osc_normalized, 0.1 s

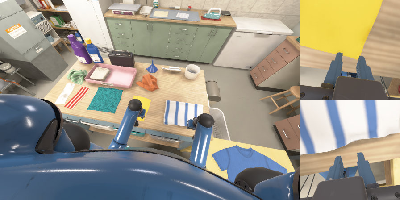R 367 -229 61, 13 0 -99, 0 -100 0, 30. L 374 154 61, 12 0 -99, 0 -100 0, 30. Base. Camera 97 14 779, 52 11 -85, 21 -98 0

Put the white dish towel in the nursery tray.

[0.003, 0.034, 0.011, 0.008, -0.030, 0.000, 0.26, 0.052, -0.045, 0.014, 0.000, 0.004, -0.001, 0.27, 0.000, 0.000, 0.000]
